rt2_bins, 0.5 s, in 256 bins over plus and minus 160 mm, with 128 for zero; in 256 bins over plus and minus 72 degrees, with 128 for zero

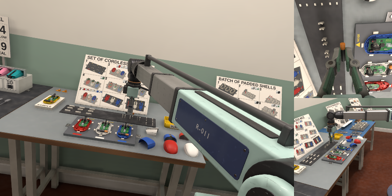R 339 -724 871, -1 0 -100, 0 100 0, 9. Camera 290 207 1275, -2 -94 -33, -99 -3 16

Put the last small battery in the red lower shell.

0 212 193 128 128 128 128 255
